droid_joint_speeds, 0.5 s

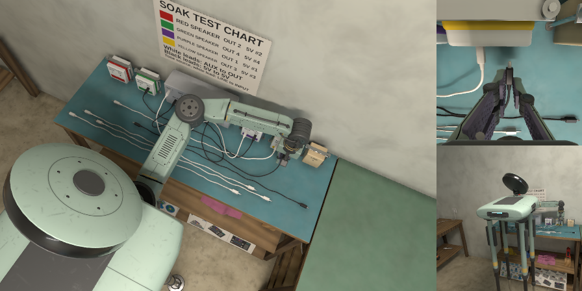R joints -6 105 91 86 -103 -90 -81, 681 -349 68, 4 0 -100, 1 -100 0, 10. Torso joints 591. Base. Camera 87 -270 1225, 41 13 -90, 44 -90 7

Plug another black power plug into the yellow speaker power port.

[0.02, -0.01, 0.02, -0.08, 0.02, 0.00, 0.04, 1.00, 0.000, 0.000, 0.000, 0.000]
